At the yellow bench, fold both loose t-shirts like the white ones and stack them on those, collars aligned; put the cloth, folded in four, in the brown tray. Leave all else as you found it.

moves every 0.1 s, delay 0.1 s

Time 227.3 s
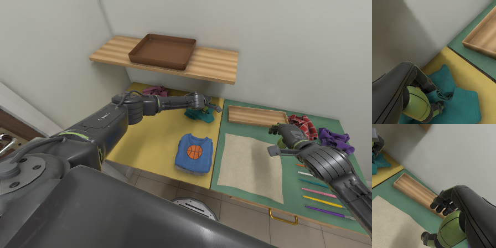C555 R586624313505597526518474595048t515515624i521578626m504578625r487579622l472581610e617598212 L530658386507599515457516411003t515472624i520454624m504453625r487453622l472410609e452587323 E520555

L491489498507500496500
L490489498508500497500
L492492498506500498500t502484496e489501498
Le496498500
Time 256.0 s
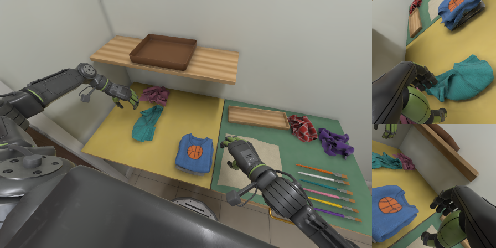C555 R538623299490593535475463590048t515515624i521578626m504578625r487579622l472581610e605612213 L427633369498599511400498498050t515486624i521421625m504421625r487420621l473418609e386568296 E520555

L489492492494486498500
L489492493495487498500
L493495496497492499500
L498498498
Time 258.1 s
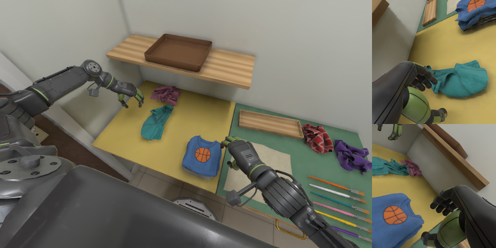C555 R538623299490593535475463590048t515515624i521578626m504578625r487579622l472581610e605612213 L436630369500600500401500484050t515486624i521421625m504421625r487420621l473418609e389570299 E520555

L522499503500504500500 B502503520
L523498503500504500500 B502504521
L524498503500504500500 B502504521
L525499503500504499500 B502504522
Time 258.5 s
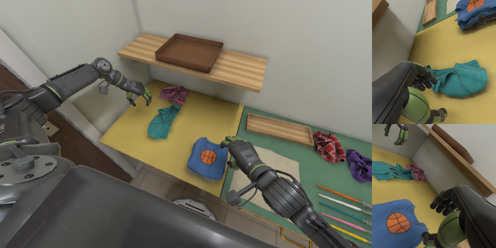C555 R538623299490593535475463590048t515515624i521578626m504578625r487579622l472581610e605612213 L446630371500600500400500491050t515486624i521421625m504421625r487420621l473418609e393572304 E520555

L525499502500504499500 B502503522
L526499502500504500500 B503503523
L527498502500505500500 B503504523
L528499501500505500500 B503504524
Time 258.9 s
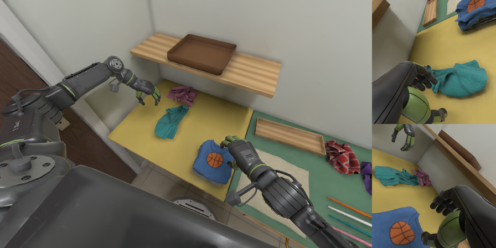C555 R538623299490593535475463590048t515515624i521578626m504578625r487579622l472581610e605612213 L457630373501600500400501497050t515486624i521421625m504421625r487420621l473418609e400575309 E520555

L527499501501505500500 B502504524
L527498500501504500500 B502504524
L527498499500504500500 B503504524
L527498499500505500500 B503504524
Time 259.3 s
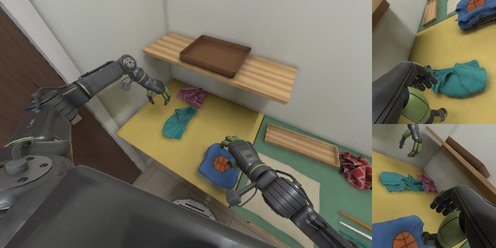C555 R538623298490593535475463590048t515515624i521578626m504578625r487579622l472581610e605612213 L469630373501600500400501504050t515486624i521421625m504421625r487420621l473418609e407577313 E520555

R501500499 L528499500500505500500 B502504524
L527500499500505500500 B502504524
L526498497500504500500 B503504524
L525498497501504500500e516499509 B503504522
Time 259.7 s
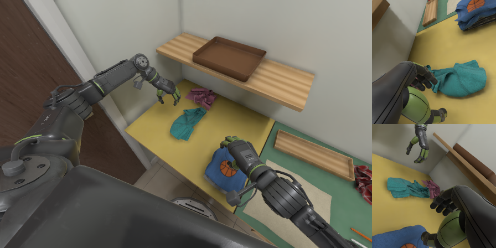C555 R538623298490593535475463590048t515515624i521578626m504578625r487579622l472581610e605612213 L481630373501600500401501512050t515486624i521421625m504421625r487420621l473418609e415579318 E520555

L525499497501504500500 B502503522
L524499497500504500500 B502503521
L523499496500504500500 B502503521
L523498497500504500500 B502503520
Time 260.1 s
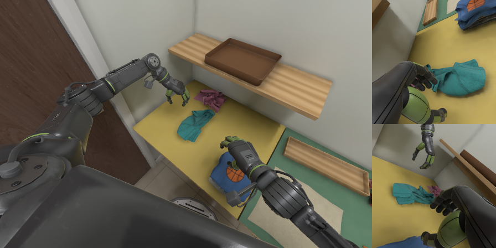C555 R538623298490593535475463590048t515515624i521578626m504578625r487579622l472581610e605612213 L491630372500600500402500518050t515486624i521421625m504421625r487420621l473418609e422579321 E520555

L521499496500504500500 B502503519
L520499496500504500500 B502503518
L518499496500503500500 B502503517
L517498496500503499500 B502503516
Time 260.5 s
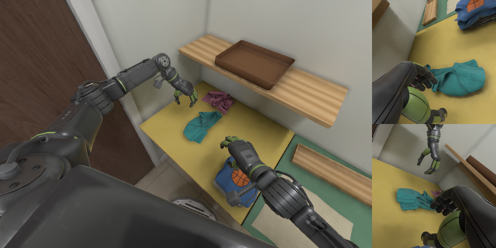C555 R538623298490593535475463590048t515515624i521578626m504578625r487579622l472581610e605612213 L501630371500600500403500524050t515486624i521421625m504421625r487420621l473418609e430580324 E520555

L516498496501503499500 B502503514
L515499496501502500500 B501502513
L513499496500502500500 B501502512
L511498496500502500500 B501502511
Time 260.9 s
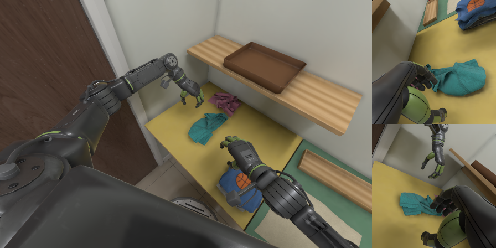C555 R538623298490593535475463590048t515515624i521578626m504578625r487579622l472581610e605612213 L508630370501600500404501528050t515486624i521421625m504421625r487420621l473418609e435580325 E520555

L510499497500502500500 B501501509
L508500498 B501501508
L507499497500501500500 B501501507
L505498498 B501501505
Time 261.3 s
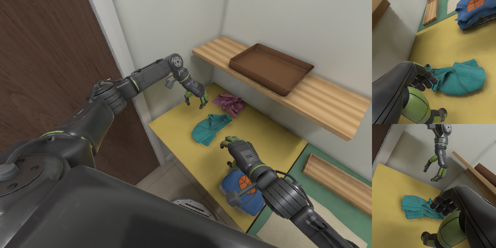C555 R538623298490593535475463590048t515515624i521578626m504578625r487579622l472581610e605612213 L513630369500600500405501531050t515486624i521421625m504421625r487420621l473418609e439581325 E520555

L503498498 B500501503
hold
L500499498500501500500
hold
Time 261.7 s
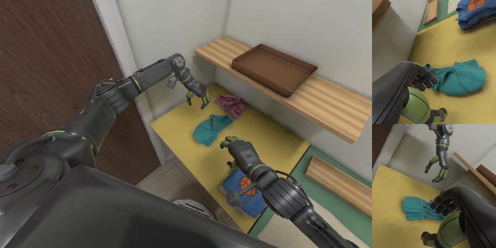C555 R538623298490593535475463590048t515515624i521578626m504578625r487579622l472581610e605612213 L514630368500600500405501531050t515486624i521421625m504421625r487420621l473418609e440581325 E520555

hold
hold
E494499
E473496
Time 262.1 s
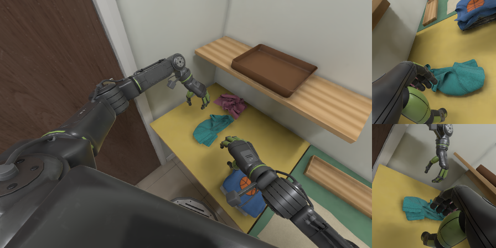C555 R538623298490593535475463590048t515515624i521578626m504578625r487579622l472581610e605612213 L514630368500600500405500532050t515486624i521421625m504421625r487420621l473418609e441581326 E520555

E447493
E431491
E438492
hold
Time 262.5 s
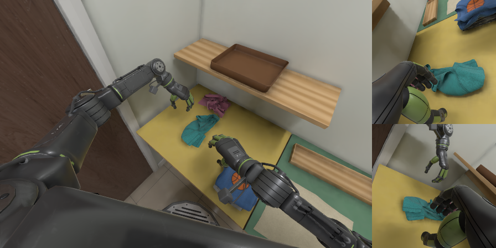C554 R525624304484593533460463584048t515515624i521578626m504578625r487579622l472581610e606612231 L489630368500600500401500515050t515486624i521421625m504421625r487420621l473418609e425581313 E510553

hold
hold
hold
hold
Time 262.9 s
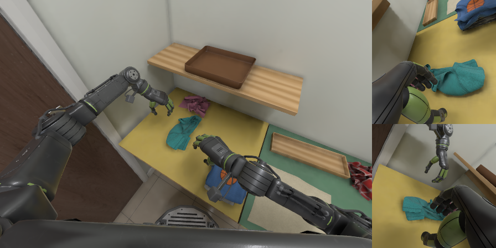C553 R515624306479593530449463578048t515515624i521578626m504578625r487579622l472581610e605613245 L471631366500600500400500502050t515486624i521421625m504421625r487420621l473418609e414581302 E502552

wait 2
R501501505500500499500t500505500i500494500m500495500r500495500l500492500 L505501502500493500500t500490500i500509500m500509500r500509500l500509500
R502503511499500497500l500491500 L511504504500486500500t500496500i500501500m500501500r500506500l500506500
R503504514499500497500i500494500m500495500r500495500l501497499 L513505505500483500500t500491499i500504500m500502500r500506500l500505500
R503505514499500497500t500504500i500496500m500495500r500495500l501497499 L512505505500483500500t500496500i500505500m500505500r500505500l500504500
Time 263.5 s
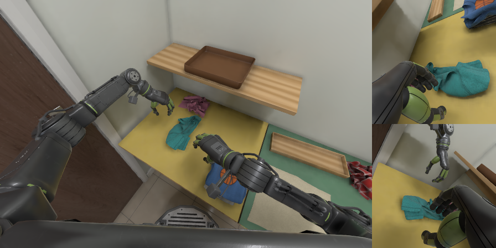C553 R515625309481594530448465578041t515518624i521574626m504575625r487575622l472575610e604612248 L473632367500600500400500491039t515480624i521426625m504426625r487426622l473425609e414582302 E502552

R503504514499500497500i500497500 L512505505500484500500t500497500i500505500m500505500r500505500l500504500
R502504513499500497500t500503500 L512504505501484500500t500498501i500505500m500505500r500505500l500504500
R502504513500501497500t500501500i500498500 L513504505501483500500t500500501i500501500m500501500
R502504513500501497500t500506499i500496499m500498499 L512505505500483500500t500494499i500503499m500502499r500501500
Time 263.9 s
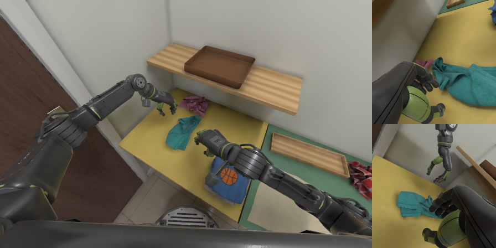C553 R517627315486595528446469578033t515522624i521570626m504570625r487570622l473572609e604611252 L479634369500600500406500466032t515477624i521430625m504429625r488431622l472429609e414584301 E502552

R503504513499500497500t500501500i500499500m500499500 L512505505500483500500t500498500i500502500m500503500l500501500
R503504514499500497500t500505499i500498499m500498499 L512504506500483501500t500494499i500503500m500502500
R503504514499500497500t500499500i500502500m500501500 L513504506500484501500t500501500i500501500m500502500
R503504514499500497500 L512505505501484500500t500495499i500502500e508500504
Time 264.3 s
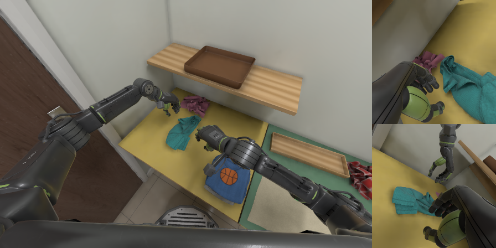C553 R518630321490596527446472579028t515525624i521567625m504568625r487570622l473572609e602611256 L484637372500600499418500443026t515473624i521433625m504432625r488432621l472430609e416586301 E502552

R503505517499499496500t500498501m500501501 L509509504501486500500t500502500i500499500
R503506520500497494500 L506513503500488500500
R504506522500497493500 L506516503500488500500
R504506522499497492500 L506516503500488500500
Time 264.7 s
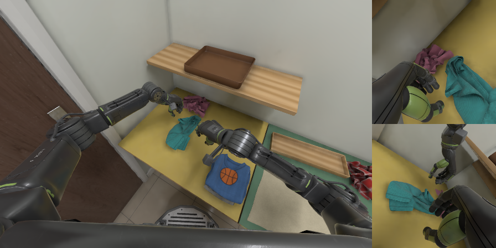C553 R520632329496597525442477578030t515524624i521569625m504569625r487570622l473572609e600609262 L488641375500600500432500426024t515472624i521433625m504433625r488432622l472430609e420587302 E502552

R504506522499497492500 L505516503500489500500
R503505520499498493500 L505515502500490500500
R502503512 L503508501501494500500
R500500503500499499500 L501501500501498500500
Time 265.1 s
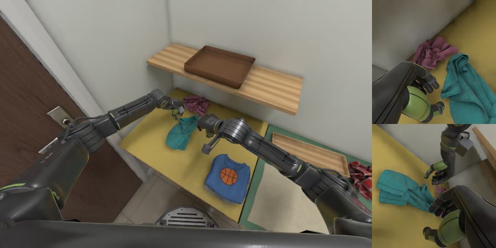C553 R522636339507597524437486576030t515524624i521569625m504569626r487570622l473572609e598607269 L491649376500600499446499416026t515473624i521432625m504433625r488432622l472430609e425591302 E502552

hold
hold
hold
hold
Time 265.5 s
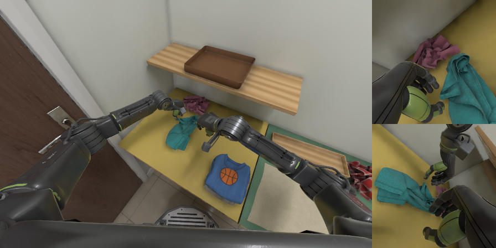C553 R522636340507597524436486576030t515524624i521569625m504569626r487570622l473572609e597606270 L491650377500600500448500415026t515473624i521432625m504433625r488432621l472430609e425591302 E502552

L499499499
R499500499
hold
R499499499
L499499499
hold
L499505499
L500515498
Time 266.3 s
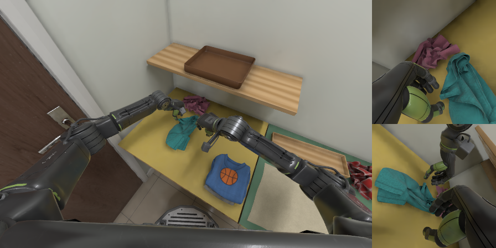C553 R522636340507597524436486576030t515524624i521569625m504569626r487570622l473572609e597606270 L491650377500600500448500415026t515473624i521432625m504433625r488432622l472430609e425591302 E502552

L500522498
L500523499
L500518499
L500508498
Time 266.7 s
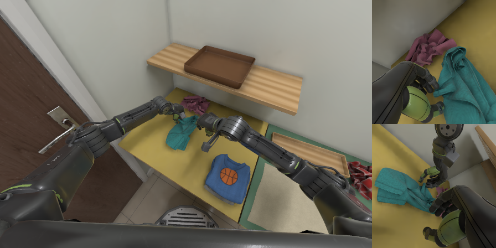C553 R522636340507597524436486576030t515524624i521569625m504569626r487570622l473572609e597606270 L491658377500600500448500415026t515473624i521432625m504433625r488432622l472430609e428594300 E502552

hold
Lt500498500i500501500r500505500l500505500
Lt500493499i500503500m500501500
hold
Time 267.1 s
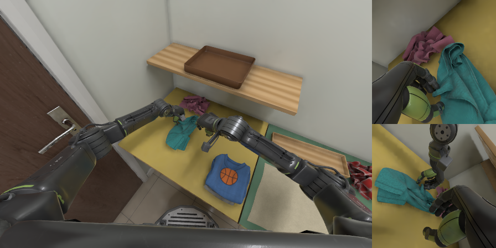C553 R522636340507597524436486576030t515524624i521569625m504569626r487570622l473572609e597606270 L491661377500600500447500415026t515473624i521433625m504433625r488433622l472431609e429595300 E502552

Lm500502500r500502500l500502500
Lt500505501i500498500m500499500r500495500l500495500
Lr500495500
hold
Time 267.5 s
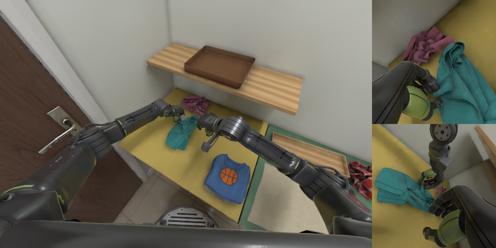C553 R522636340507597524436486576030t515524624i521569625m504569626r487570622l473572609e597606270 L491661377500600500448500415018t515468623i521435625m504434625r488436622l472434610e429595300 E502552

Lt500499500i500501500m500502500r500502500l500503500
L500499500t500495500i500504500m500504500r500505500l500505500
Ll500506500
L501498500t500496500i500504500m500504500r500505500l500506500
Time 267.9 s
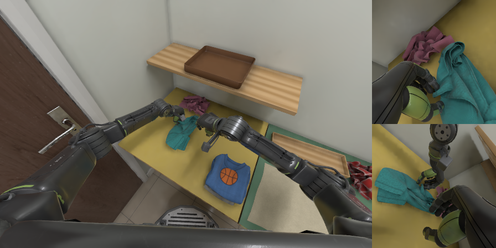C553 R522636340507597524436486576030t515524624i521569625m504569626r487570622l473572609e597606270 L491661377500600500448500415021t515471624i521434625m504435625r488435622l472433610e429595300 E502552

L501498500t500497500i500504500m500504500r500505500l500506500
L500499500t500497500i500504500m500504500r500505500l501506500
L500499501t500497500i500504500m500504500r500505500l501506500
Lt500496500i500504500m500504500r500505500l500506500
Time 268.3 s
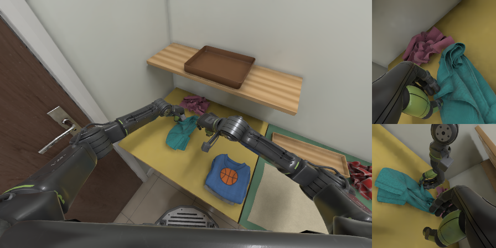C553 R522636340507597524436486576030t515524624i521569625m504569626r487570622l473572609e597606270 L491661377500600500448500415012t515466624i521439625m504439625r488441622l472441610e429595300 E502552

Li500504500m500504500r500505500l500506500
Lt499496500i500505500m500504500r500505500l500506500
Lt499496500i500505500m500504500r500505500l500505499
Lt500496500i500505500m500504500r500505500
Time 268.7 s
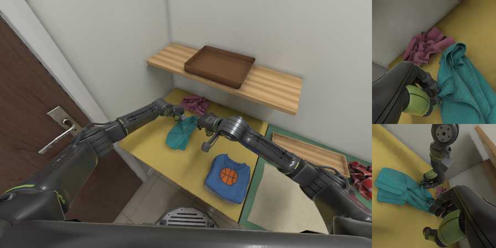C553 R522636340507597524436486576030t515524624i521569625m504569626r487570622l473572609e597606270 L491661378500600500448500415003t515462624i521444625m504444625r487447622l472448610e430595300 E502552

Lt500496500i500505500m500505500r500505500
Lt500495500i500506499m500505500
Lt500494500i500507498m500505500
Lt500493499m500504500
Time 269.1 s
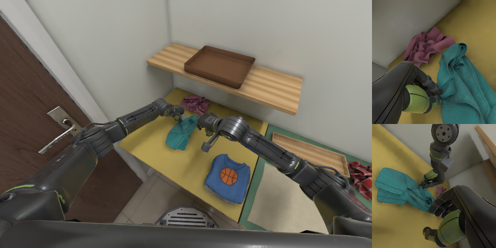C553 R522636340507597524436486576030t515524624i521569625m504569626r487570622l473572609e597606270 L491661378500600500448500415000t515460625i522447626m504450625r487453622l472451609e430595300 E502552

Lt501493498i499506498m500501500
Lt502486495i498509497m500503498
Lt503480492i498512495m501504497
Lt503479492i498513495
hold
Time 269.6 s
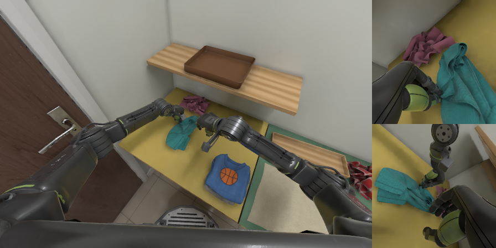C553 R522636340507597524436486576030t515524624i521569625m504569626r487570622l473572609e597606270 L491661378500600500448500415000t514457625i522449626m504452625r487453622l472451609e430595300 E502552

hold
L498494501t503484493m500506497
L495486503
L493480505
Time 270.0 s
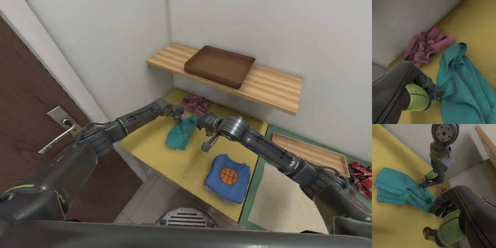C553 R522636340507597524436486576030t515524624i521569625m504569626r487570622l473572609e597606270 L491660378500600500448500415000t513455624i522451625m504450626r487453622l472451609e430595301 E502552

L493479506
L491481508500498500500
L487484511500495500500
L484486512500493500500t502502501i499498501m501499500r500496500l500496500e497489505
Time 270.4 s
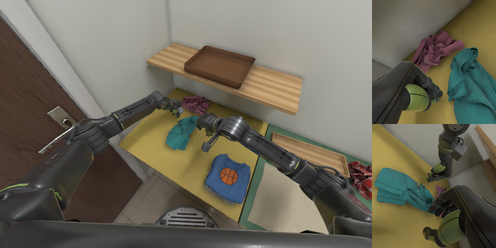C553 R522636340507597524436486576030t515524624i521569625m504569626r487570622l473572609e597606270 L488652381500600500449500414000t513455624i522452625m503450626r487453622l472451609e427591302 E502552

L483486512500492500500
L483485513500492500500
L484485513500492500500t502499500i499500500
L489489509500495500500t502498499
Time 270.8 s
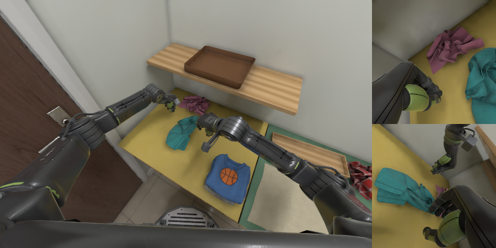C553 R522636340507597524436486576030t515524624i521569625m504569626r487570622l473572609e597606270 L481646387500600500459500409000t513458625i522450626m504449626r487450622l472448609e425587304 E502552

hold
L499498499m500501499
Li500501499
hold
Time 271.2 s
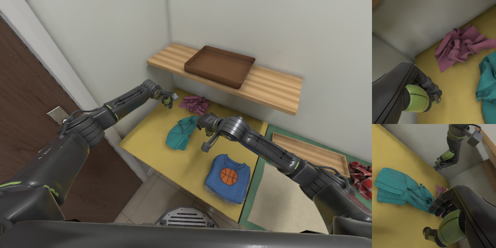C553 R522636340507597524436486576030t515524624i521569625m504569626r487570622l473572609e597606270 L478644390500600500463500407000t513457624i521449626m504449626r487449622l472447609e425586304 E502552

L500499499t501498499
hold
Li501499500
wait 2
Lt501498499i500498500
hold
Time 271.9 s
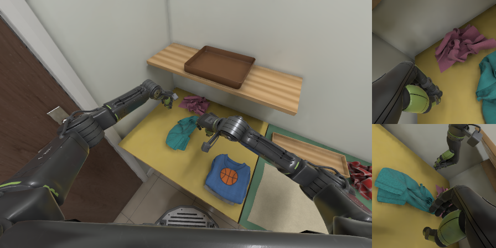C553 R522636340507597524436486576030t515524624i521569625m504569626r487570622l473572609e597606270 L478644390500600500463500407000t513458624i522451625m504450625r487449622l472447609e425586304 E502552

hold
Lt501497499
Li501498500m500501500
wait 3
Lt501498499
Li500497501
hold
Lt500497498i500498500
Lt500497499
L500499498i501497500
